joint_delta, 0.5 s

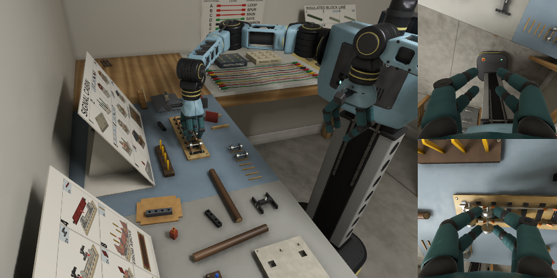R joints 84 64 -91 94 -90 80 -42, 498 -325 48, 2 8 -100, -31 -95 -9, 16, tips 19 -15 131, 19 17 131, -19 16 130, -19 -16 130. L joints 109 35 -85 125 -68 94 1, 317 68 211, -1 0 -100, 0 -100 0, 30, tips 19 23 131, 19 -23 131, -19 -23 131, -19 23 131. Torso joints 681. Base. Camera 964 313 588, -53 -62 -58, -78 62 4

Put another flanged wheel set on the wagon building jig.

R489497496496494486499486t500507497i500488496m500489496r500511496 L500500500500500500500501t500500500i500500500m500500500r500500500 B500500500
